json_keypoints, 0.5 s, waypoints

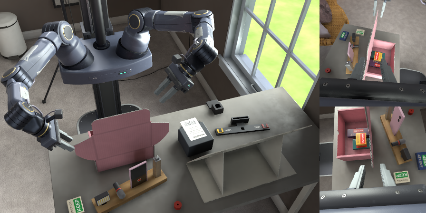R 641 -237 226, 0 53 -85, 100 1 0, 34. L 616 116 342, 8 -75 -66, -99 -13 2, 34. Base. Camera 1434 -157 1179, -66 22 -72, 31 95 1
{"right": {"points": [641.0, -300.6, 327.3, 614.2, -236.9, 225.6, 667.7, -236.6, 225.7]}, "left": {"points": [606.1, 205.7, 420.7, 589.2, 112.1, 342.6, 643.1, 119.1, 341.5]}, "base": [0.0, 0.0, 0.000]}

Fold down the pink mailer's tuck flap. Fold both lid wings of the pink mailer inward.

{"right": {"points": [640.8, -301.0, 327.5, 613.9, -237.3, 225.8, 667.4, -237.0, 225.9]}, "left": {"points": [636.3, 160.6, 404.0, 610.5, 68.2, 327.0, 664.8, 68.8, 327.3]}, "base": [0.0, -0.1, 0.000]}
